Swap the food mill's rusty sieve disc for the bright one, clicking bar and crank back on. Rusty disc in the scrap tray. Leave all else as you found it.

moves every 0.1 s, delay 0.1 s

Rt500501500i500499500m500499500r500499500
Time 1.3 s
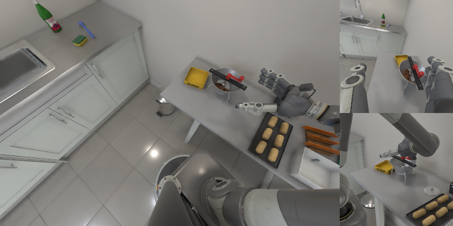C565 R592608328436537567567486573152t500408676i530590678m500590678r470590678e573521238

R500500501t500509500i500491500m500491500r500491500
R500500502499499499500t500512500i500488500m500488500r500488500
R500500503498497498500t500511499i500489499m500489499r500489499
R500500505498496497500t500508499i500490499m500490499r500490499
R500501508498496496500t500507500i500489500m500489500r500489500
R500501510497495495500t500506500i500488500m500488500r500488500
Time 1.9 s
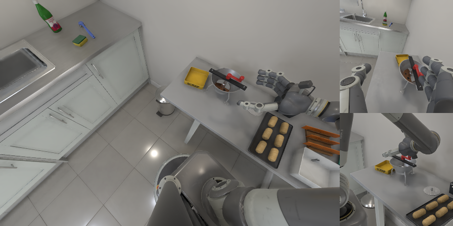C565 R593608330434541563564486576131t500421676i530575678m500575678r470575678e574521239

R500501512496493494500t500507500i500488500m500488500r500488500
R500501514495493493500t500507499i500488500m500488500r500488500
R500502515495493492500t500508499i500488500m500488500r500488500
R499501516495492491500t500509500i500488500m500488500r500488500
R499502517494493490500t500510500i500488500m500488500r500488500
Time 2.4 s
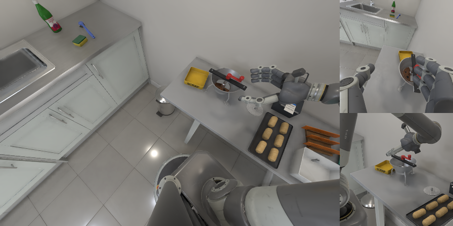C565 R592609337433555550550485585100t500432676i530555678m500555678r470555678e577522245

R499502517494493490500t500511500i500488500m500488500r500488500
R499502517495493490500t500511500i500488500m500488500r500488500
R499503517495494490500t500511500i500488500m500488500r500488500
R499503517495495489500t500510500i500495500m500495500r500495500
R499503518495495489500t500512500i500495500m500495500r500495500
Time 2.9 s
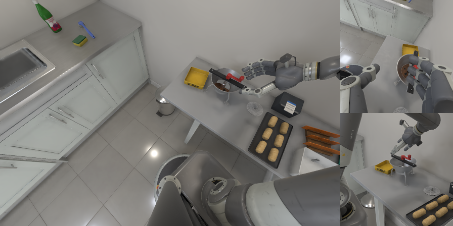C565 R592611345438570535537486592071t500445676i530539678m500539678r470539678e578524250

R498503519495495489500t500512500i500496500m500496500r500496500
R499504519496495488500t500512500
R498504518496496488500t500501500i500499500m500499500r500499500
R498504518496497488500t500507498i500496499m500496499r500496499
R498505519496497487500t500505500i500499500m500499500r500499500
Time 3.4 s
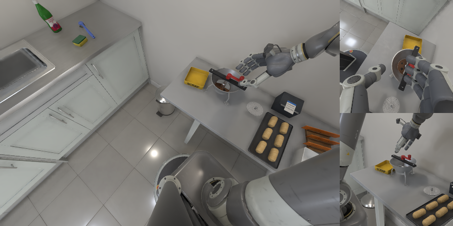C565 R591614357454586522524488596051t500459676i530533678m500533678r470533678e578527259

R498506520496497487500t500507499i500497500m500497500r500497500
R498507520497497487500t500514497i500494499m500494499r500494499
R498507519497497487500t500501500i500501500m500501500r500501500
R498508519497498487500t500498501
R498509519498498487500
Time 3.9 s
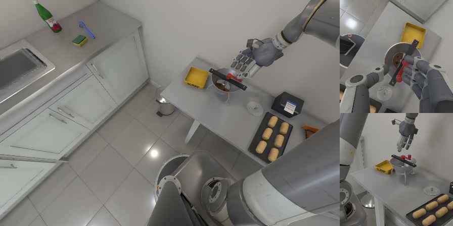C565 R591617367476596513516491598038t500469674i530530677m500530677r470530677e575530268

R498510517498498488500
R498510515498499489500
R499510512499499490500
R499510509499499491500
R499509506498499493500
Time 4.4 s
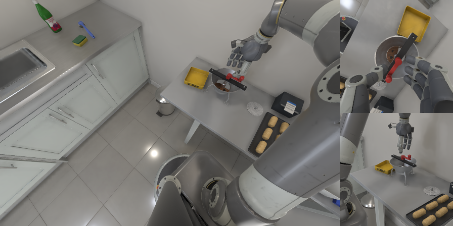C565 R590623375494599509511492599044t500465676i530532678m500532678r470532678e572533275

R499508504498500495500
R500506502499500496500
R500504500500500497500
hold
R499501500
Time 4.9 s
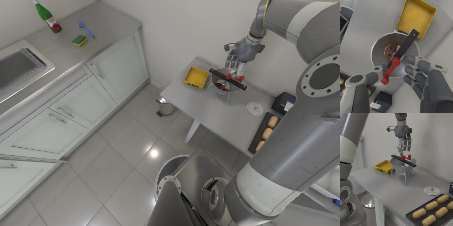C565 R590627377504600507510493599044t500465676i530532678m500532678r470532678e570534278

hold
R500500500
Rt500501500
R501503500t500505500i500496500m500496500r500496500
R500509502
R500516502t500505500i500496500m500496500r500496500
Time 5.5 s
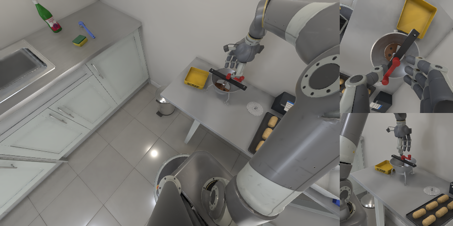C565 R590628377504600507510493599040t500467676i530531678m500531678r470531678e570535279

R500522502499499500500t500505500i500496500m500496500r500496500
R500520501t500505500i500496500m500496500r500496500
R500515500t500505500i500496500m500496500r500496500
R500508500t500504500i500496500m500496500r500496500
Rt500504500i500496500m500496500r500496500
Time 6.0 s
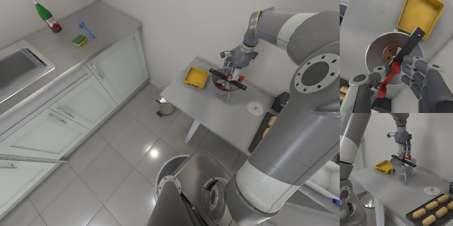C565 R590637378504600506509494599028t500474676i530525678m500525678r470525678e571537282

Rt500504500i500496500m500496500r500496500
Rt500499500i500496500m500496500r500496500
Rt500499500i500496500m500501500r500496500
Ri500496500r500496500
Ri500496500r500496500
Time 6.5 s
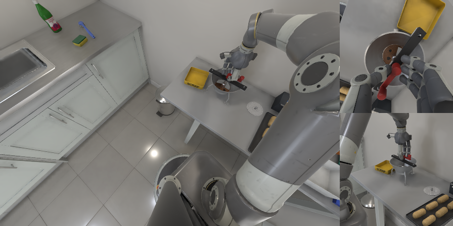C565 R590638378504600506509494599024t500475676i530519678m500522678r470519678e571537282

Ri500496500r500496500
Ri500496500r500496500
Ri500496500r500496500
Ri500496500r500496500
Ri500496500r500496500
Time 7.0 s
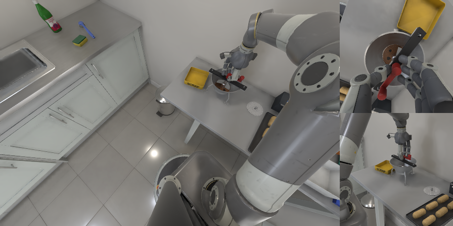C565 R590638378504600506509494599025t500475676i530513678m500524678r470513678e571537282

Ri500496500r500496500
Ri500496500r500496500
Rt500505498i500499499m500497499r500499499
Rt500514495i500495497m500493498r500495497
Rt500521492i500492496m500489497r500492496
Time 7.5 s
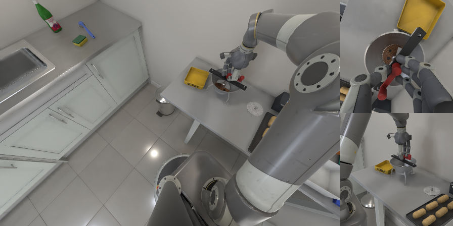C565 R590638378504600506509494599023t500477675i530508677m500523678r470508677e571537282

R500498500t500520492i500492497m500488497r500492497
R500495501m500487496
R501493501i500497499m500484495r500495499
R501492501t500517493m500483494r500495498
R501495500i500498500
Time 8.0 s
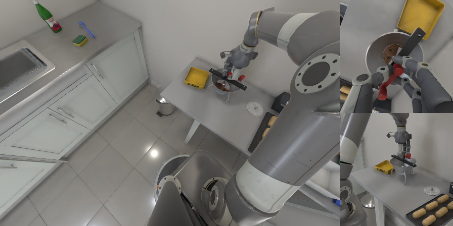C565 R590636378504600506509494599019t500482674i530500674m500524679r470503675e571536282

R500497500m500482494
R500498500
R500499500
hold
hold
R500493500
